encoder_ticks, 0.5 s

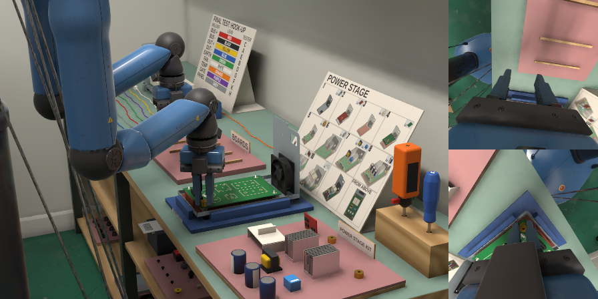R joints -33 -7 106 0 -99 153, 344 -42 62, 0 0 -100, -87 49 0, 16. L joints 7 -8 122 0 -113 -97, 368 252 137, 0 0 -100, 100 0 0, 50. Torso joints 729. Base. Camera -138 -1462 704, 33 88 -33, 93 -36 -3
1669,1974,3256,2049,916,3788,16,2129,1953,3431,2047,759,944,50,729,0,0,2048

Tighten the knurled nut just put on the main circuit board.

1670,1974,3253,2049,919,3814,31,2129,1954,3430,2047,759,944,50,729,0,0,2048
